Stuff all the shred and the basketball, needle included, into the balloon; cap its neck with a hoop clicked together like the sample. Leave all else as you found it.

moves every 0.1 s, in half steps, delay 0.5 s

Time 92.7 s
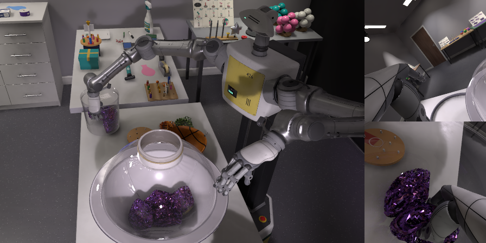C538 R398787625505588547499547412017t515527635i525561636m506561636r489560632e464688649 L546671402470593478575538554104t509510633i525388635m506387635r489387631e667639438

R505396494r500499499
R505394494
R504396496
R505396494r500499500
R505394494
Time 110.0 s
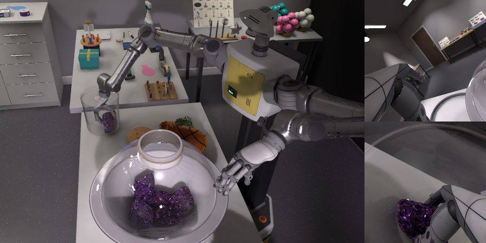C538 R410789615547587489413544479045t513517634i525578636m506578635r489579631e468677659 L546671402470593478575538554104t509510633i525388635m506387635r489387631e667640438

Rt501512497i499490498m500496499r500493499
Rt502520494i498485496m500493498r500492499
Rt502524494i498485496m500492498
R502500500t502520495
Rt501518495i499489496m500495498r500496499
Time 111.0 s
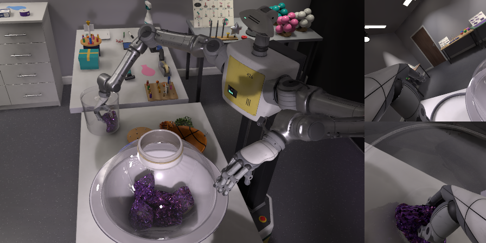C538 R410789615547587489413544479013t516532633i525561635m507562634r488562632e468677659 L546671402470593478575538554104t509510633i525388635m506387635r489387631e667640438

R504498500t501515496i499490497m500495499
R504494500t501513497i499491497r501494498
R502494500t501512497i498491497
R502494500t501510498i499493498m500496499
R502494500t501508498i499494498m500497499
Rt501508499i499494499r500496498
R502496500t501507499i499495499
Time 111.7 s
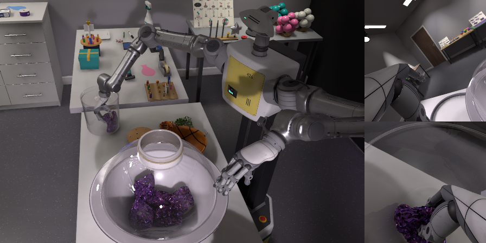C538 R410789615547587489413544479012t515532634i525560636m506560635r488559633e468677659 L546671402470593478575538554104t509510633i525388635m506387635r489387631e667640438

R502494500
Rm500497499r500498499
R502494500t501508499
R502494500m500498500
R502488500
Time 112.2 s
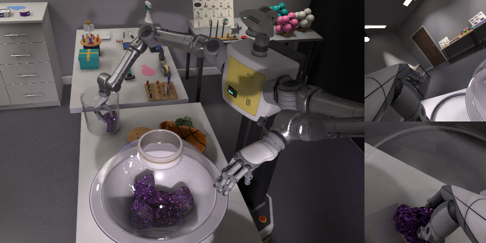C538 R410788615547587489413544479016t515528635i525560636m506560636r489557632e468676659 L546671402470593478575538554104t509510633i525388635m506387635r489387631e667640438

R502480500e498486498
R500460502m500497499
R498434502
R498414502
R498400502
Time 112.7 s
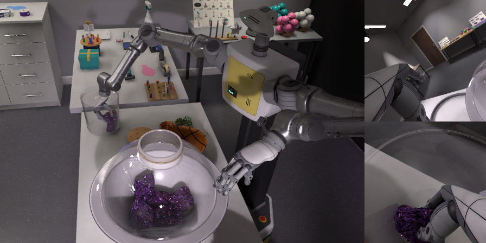C538 R410787615547587489413544479018t514526635i525560637m507560636r489557632e469675660 L546671402470593478575538554104t509510633i525388635m506387635r489387631e667640438

R498396502
R496396502
R496396502
R496396502e515456509
R496394502
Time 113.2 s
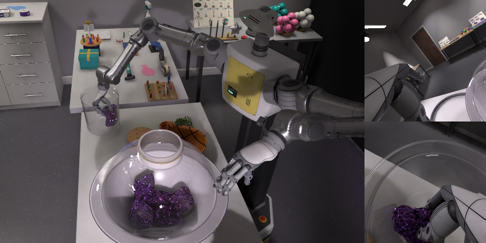C538 R409772615547588489413544479018t514526635i525560637m507559636r489557632e472665665 L546671402470593478575538554104t509510633i525388635m506387635r489387631e667639438

R496394500
R496396502
R496402502
R498418502
R500442500
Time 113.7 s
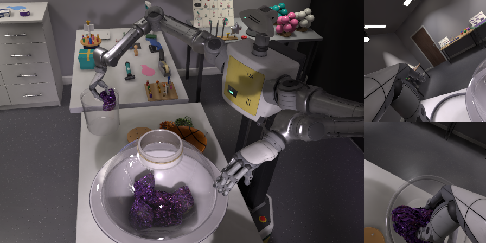C538 R408745616547588489412544479018t514526635i525560637m507559636r489557632e477653670 L546672402470593478575538554104t509510633i525388635m506387635r489387631e667640438

R500466502
R500486502
hold
R502498500
hold
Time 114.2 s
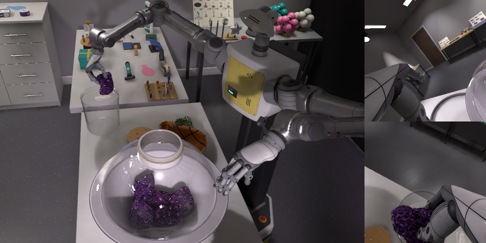C538 R407722616547588489413544479018t514526635i525560637m507559636r489557632e481648672 L546671402469593478575538554104t509510633i525388635m506387635r489387631e667639438

R514486481500496502500
R533466447499488506500
R547448420501482510500
R552442408501480510500
R552444408501478508500
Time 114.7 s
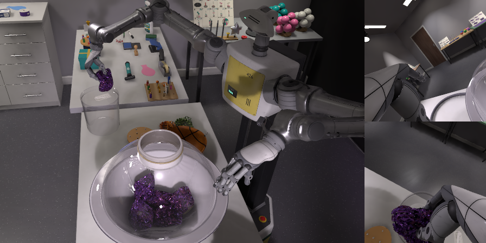C538 R406719616547587489413544479018t514526635i525560637m507559636r489557632e481647672 L546671402470593478575538554104t509510633i525388635m506387635r489387631e667639438

R552444410499478508500e486484477
R550444412499478508500
R552444412499480508500
R552446412501480508500
R552444412501478508500
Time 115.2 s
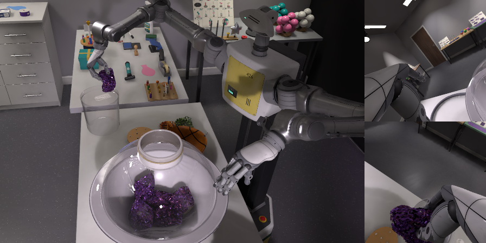C538 R415709599542591495413539468018t514526635i525560637m507559636r489557632e481645671 L546671402470593478575538554104t509510633i525388635m506387635r489387631e667639438

R552444412499478508500
R552446412499480508500
R550444412499480508500e473478439
R550444414501480508500
R552446412501478510500
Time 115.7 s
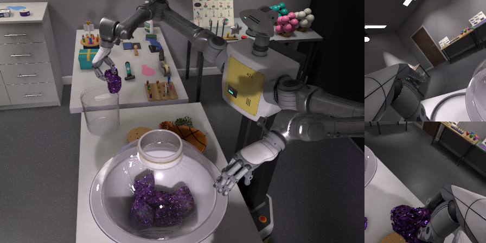C538 R428695576534594504418532452018t514526635i525560637m507559636r489557632e476641663 L546672402470593478575538554104t509510633i525388635m506387635r489387631e667639438

R554450412499478508500
R552450412499480508500
R552454410499480506500e483474416
R554458408499478506500e488472411
R556462408499478506500
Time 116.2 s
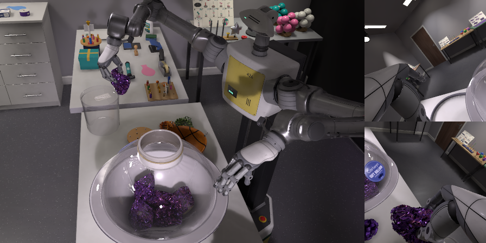C538 R440681553525596511426526438018t514526635i525560637m507559636r489557632e469636647 L546672402470593478575538554104t509510633i525388635m506387635r489387631e667639438

R558466409500478504500
R558470409502480504500
R556476408502480502500
R558478407500480502500e511482399
R558482407500480502500e515486399
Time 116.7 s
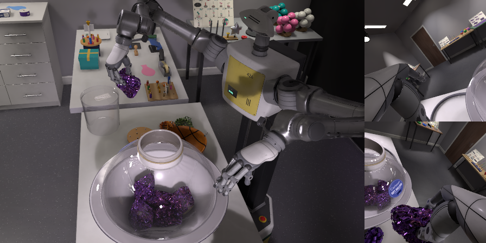C538 R453669528516597515438522425018t514526635i525560637m507559636r489557632e465630626 L546672402470593478575538554104t509510633i525388635m506387635r489387631e667639438

R558486407500480500500e519490397
R558490407500480500500
R558492407500480500500
R558494407500480498500
R558494407502480498500
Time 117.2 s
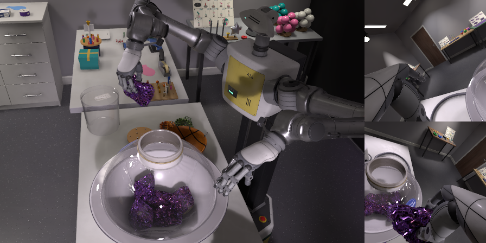C538 R468662503511597520453522415018t514526635i525560637m507559636r489557632e467625600 L546672401470593478575538554104t509510633i525388635m506387635r489387631e667639438

R558502411502480500500e551504400
R555520416500482500500
R542544433498486500500
R526568458498490500500
R512586481498494500500
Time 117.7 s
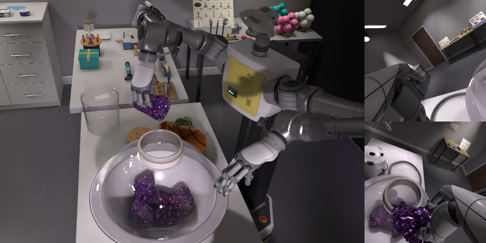C538 R483660477508597524470525408018t514526635i525560637m507559636r489557632e475625572 L546672401470593478575538554104t509510633i525388635m506387635r489387631e667639438

R502594496e483546490
R500594504
R501592506
R502594504
R502594504
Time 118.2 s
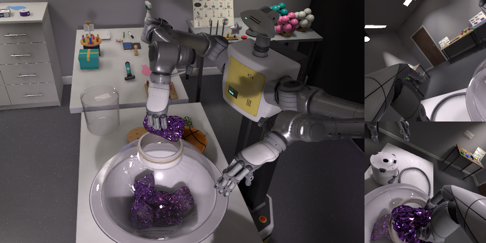C538 R494671459505596526482527405017t514526635i525560637m507559636r489557632e481632557 L546672401469593478575538554104t509510633i525388635m506387635r489387631e667639438

R500590504e491546493
R500582504
R502564504
R502544504
R500522504
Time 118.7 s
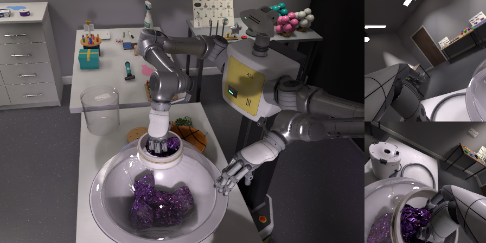C538 R494696458505597526483526405017t514526635i525560636m507559636r489557632e475644557 L546672402469593478575538554104t509510633i525388635m506387635r489387631e667639438

hold
R500500504
hold
hold
hold
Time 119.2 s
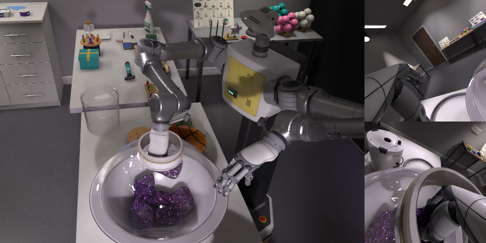C538 R494714458505597526483526405017t514526635i525560636m507559636r489557632e474652557 L546672402469593478575538554104t509510633i525388635m506387635r489387631e667640438

hold
R499496506
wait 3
Rt501506499i500499500m500502500r500503500
Rt499493500i501516502m500517502r499515502
Rt497480499i500529501m500535500r500536501
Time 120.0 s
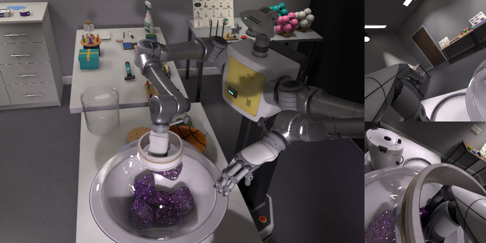C538 R494714459505597525483526405017t514526635i525560636m507559636r489557632e474652557 L546672402469593478575538554104t509510633i525388635m506387635r489387631e667640438

Rt496477498i500531499m500537498r500537499
Rt497479498i498527497m499527497r500527497
Rt498490498i499516497m500511498r500513498
Rt500497499i499507498
Rt500501500
hold
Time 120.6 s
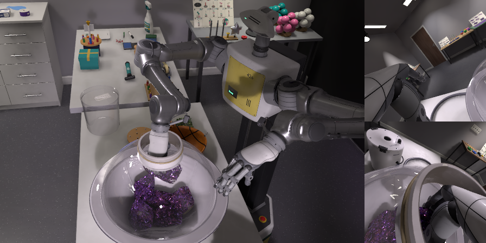C538 R494714459505597525483526405062t512509635i526586638m507590637r489588634e474652557 L546672402469593478575538554104t509510633i525388635m506387635r489387631e667640438

hold
R502478504t501505500i500495500m500496500r500498500
R502456504t501509500i500491500m500493500r500494500
R500444504t502511500i500489500m500490500r500491500
R502440504t502511500i500489500m500489500r500489500
R500420504t502511500i500489500m500489500r500490499
